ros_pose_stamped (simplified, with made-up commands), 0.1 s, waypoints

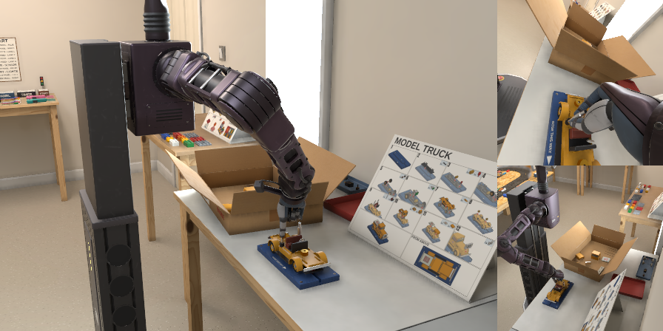R 260 -271 82, -12 1 -99, 50 87 -5, 0, tips 13 30 105, 13 47 106, 6 38 53, -9 36 47, -18 35 43. Base. Camera -273 -1261 575, 39 88 -28, 91 -41 -1
pose: {position: {x: 0.2602, y: -0.2713, z: 0.0824}, orientation: {x: -0.259, y: -0.964, z: 0.012, w: 0.058}}
gripper: {position: 0.0000}
thumb: {thumb_x: 0.0126, thumb_y: 0.0301, thumb_z: 0.1049}
index: {index_x: 0.0133, index_y: 0.0473, index_z: 0.1062}
middle: {middle_x: 0.0057, middle_y: 0.0376, middle_z: 0.0527}
ring: {ring_x: -0.0089, ring_y: 0.0361, ring_z: 0.0471}
little: {little_x: -0.0183, little_y: 0.0350, little_z: 0.0428}
base: {forward: 0.0000, left: 0.0000, turn_left: 0.000}

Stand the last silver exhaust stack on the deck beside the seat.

pose: {position: {x: 0.2602, y: -0.2713, z: 0.0764}, orientation: {x: -0.258, y: -0.965, z: -0.004, w: 0.053}}
thumb: {thumb_x: 0.0133, thumb_y: 0.0404, thumb_z: 0.1019}
index: {index_x: 0.0149, index_y: 0.0356, index_z: 0.1022}
middle: {middle_x: 0.0057, middle_y: 0.0376, middle_z: 0.0526}
ring: {ring_x: -0.0086, ring_y: 0.0359, ring_z: 0.0470}
little: {little_x: -0.0180, little_y: 0.0350, little_z: 0.0427}
base: {forward: -0.0002, left: 0.0000, turn_left: 0.000}
